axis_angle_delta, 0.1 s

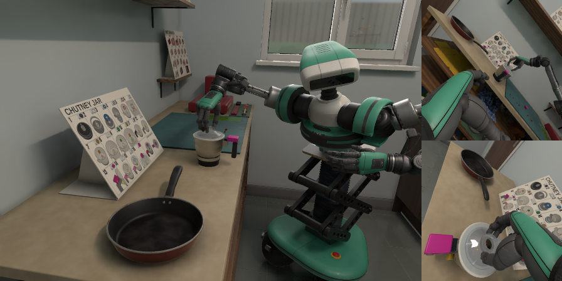R 683 -129 944, 3 -2 -100, 96 28 2, 36, tips 15 19 124, 24 69 125, 6 71 124, -10 43 56, -22 41 51. L 376 228 904, -5 -100 -4, -100 5 2, 96, tips 15 22 118, 21 -115 119, 4 -116 120, -13 -116 117, -28 -112 96. Base. Camera 1300 718 1244, -56 -76 -32, -81 59 3

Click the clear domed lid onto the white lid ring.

right position: 0.1 -0.1 -1.6; rotation: -0.33 0.94 0.06 1.4; gripper: 2.1; thumb: 0.1 2.3 -0.6; index: -0.1 -0.9 -0.2; middle: 0.0 -1.0 -0.2; ring: -0.1 0.0 0.0; little: 0.1 0.0 0.1
left position: 0.2 0.0 0.0; rotation: 0.13 0.99 -0.06 0.1; thumb: 0.0 0.0 0.0; index: 0.1 0.1 0.0; middle: 0.0 0.0 0.0; ring: 0.0 0.0 0.0; little: 0.0 0.0 0.0
base: 0.0 0.0 0.0
